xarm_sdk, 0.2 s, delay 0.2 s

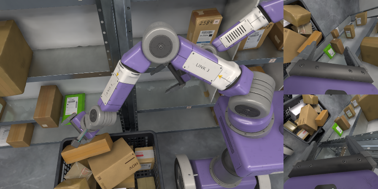R 241 406 999, 3 73 -68, 54 56 63, 94. L 83 780 923, 16 65 -74, 59 54 60, 91. Camera -290 530 1666, 58 -4 -81, -9 -100 -1
right.set_servo_cartesian([241.4, 406.1, 999.2, 137.0, -22.2, 155.3])
right.set_gripper_position(850)
left.set_servo_cartesian([82.8, 779.6, 923.5, 141.0, -17.5, 146.3])
left.set_gripper_position(823)

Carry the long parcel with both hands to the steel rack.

right.set_servo_cartesian([217.7, 501.1, 970.0, 127.6, -28.8, 152.4])
left.set_servo_cartesian([83.9, 800.7, 911.7, 136.6, -13.8, 133.1])
